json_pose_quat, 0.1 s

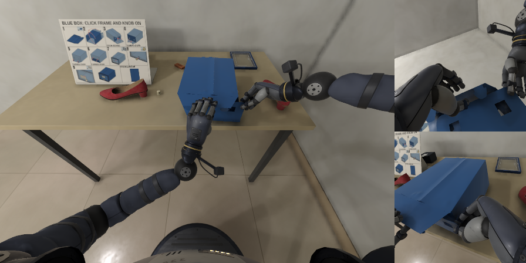R 558 -169 104, -6 67 -74, 100 7 -1, 0, tips 14 39 124, 20 50 125, 2 50 125, -11 43 119, -27 49 110. L 509 -53 128, 92 -39 0, 0 0 -100, 24, tips 16 -28 124, 21 -66 126, 4 -68 125, -13 -67 121, -27 -70 110. Base. Head 0 50. Camera 127 0 458, 64 0 -77, 0 -100 0
{"right": {"position": [0.558, -0.169, 0.104], "rotation": [0.266, -0.639, -0.681, -0.240], "gripper": 0.000, "thumb": [0.014, 0.039, 0.124], "index": [0.020, 0.050, 0.125], "middle": [0.002, 0.050, 0.125], "ring": [-0.011, 0.043, 0.119], "little": [-0.027, 0.049, 0.110]}, "left": {"position": [0.509, -0.053, 0.128], "rotation": [0.391, -0.391, 0.590, -0.589], "gripper": 0.024, "thumb": [0.016, -0.028, 0.124], "index": [0.021, -0.066, 0.126], "middle": [0.004, -0.068, 0.125], "ring": [-0.013, -0.067, 0.121], "little": [-0.027, -0.070, 0.110]}, "base": [0.000, 0.000, 0.000], "head": [0.002, 0.871]}

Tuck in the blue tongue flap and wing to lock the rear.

{"right": {"rotation": [0.266, -0.639, -0.682, -0.239], "thumb": [0.018, 0.072, 0.107], "index": [0.019, 0.032, 0.116], "middle": [0.005, 0.037, 0.118]}, "left": {"position": [0.522, -0.051, 0.129], "rotation": [0.392, -0.392, 0.589, -0.588], "gripper": 0.023, "thumb": [0.015, -0.027, 0.124], "index": [0.021, -0.066, 0.125], "middle": [0.004, -0.066, 0.125]}, "head": [0.005, 0.871]}
